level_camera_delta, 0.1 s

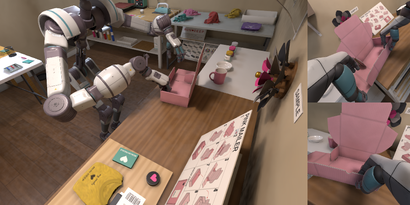R 32 647 850, 17 94 30, 88 -1 -47, 0, tips 21 50 152, 29 66 154, 6 70 153. L 118 562 1092, 5 100 -6, -63 8 77, 80, tips 21 -7 153, 29 -108 155, 6 -108 154. Base. Camera 698, -4 67 74, 100 6 0

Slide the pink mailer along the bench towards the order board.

R500500500t504522490i500483492m500494497 L500500499500500500501t500500500i500500500m500500500 B500492499
